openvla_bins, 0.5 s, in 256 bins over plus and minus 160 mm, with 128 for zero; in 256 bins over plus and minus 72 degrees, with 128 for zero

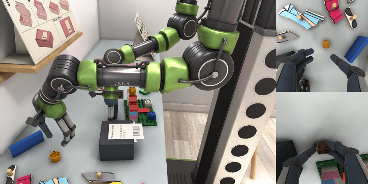R -105 109 821, -3 86 50, -1 -50 86, 25, tips 0 -22 145, 12 20 147, -12 19 146. L -248 137 622, -2 86 51, -94 -19 28, 44, tips 0 31 145, 12 -30 147, -12 -30 147. Base. Camera 1281, 3 -86 -50

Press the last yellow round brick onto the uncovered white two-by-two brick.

128 128 128 128 128 128 18 128 128 128 128 128 128 128 128 128 123 138 132 128 126 127 89 128 128 128 128 128 128 128 128 128 128 128 128
